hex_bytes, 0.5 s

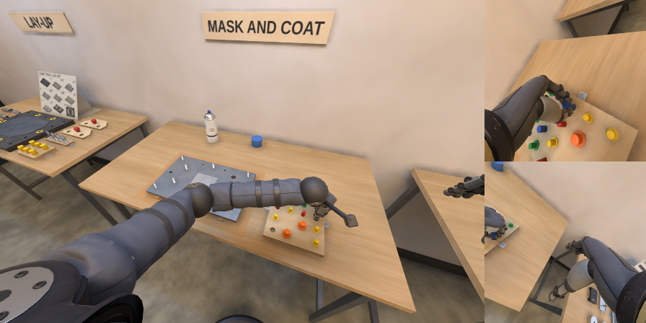R 478 315 193, 0 100 0, 31 0 95, 96, tips 15 -12 123, 21 106 124, 4 106 125, -13 107 122, -28 104 102. L 274 539 326, 0 100 0, -80 0 -60, 10, tips 15 -35 125, 24 -58 126, 7 -61 126, -10 -40 65, -22 -40 59. Base. Head 18 41. Camera 593, 0 66 75, 100 0 0

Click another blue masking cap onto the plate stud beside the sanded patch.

80080080080080080000080080080080080080080080080080080080080080080053690354B8087FD743FFF8007E67F87FD8117FA80080D7FE8018017CC8017FF7DB800800800800800
